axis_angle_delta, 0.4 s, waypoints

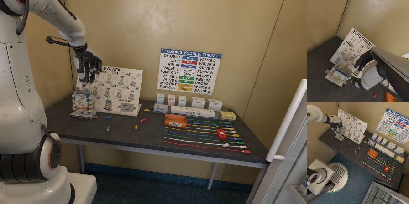R 596 105 226, 0 -1 -100, 100 0 0, 38, tips 21 37 176, 34 96 178, 9 96 178, -14 57 94, -30 56 85. Base. Camera -233 -301 500, 92 4 -39, 8 -99 9

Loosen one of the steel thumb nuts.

position: 1.3 2.5 -1.8; rotation: 0.80 -0.60 0.10 0.8; gripper: 3.8; thumb: 0.0 -0.1 0.0; index: 0.0 0.0 0.0; middle: 0.0 0.1 0.0; ring: 0.0 0.0 0.0; little: 0.0 0.0 0.0
base: 0.0 0.0 0.0
